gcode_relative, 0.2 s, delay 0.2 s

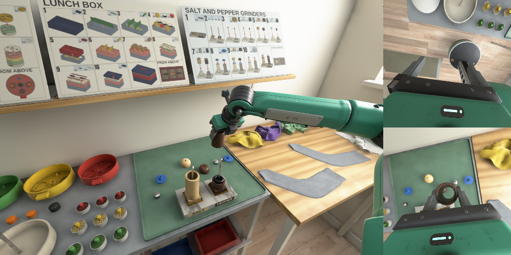R 604 -339 218, 50 0 -86, 0 -100 0, 48. L 336 382 336, 0 0 -100, 0 -100 0, 110. Base. Head -22 30. Camera 138 -34 568, 80 -32 -50, -37 -93 0

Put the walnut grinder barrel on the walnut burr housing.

T1 G91 G1 X-35.0 Y15.0 Z16.3 A0.0 B0.0 C0.0 S38.6
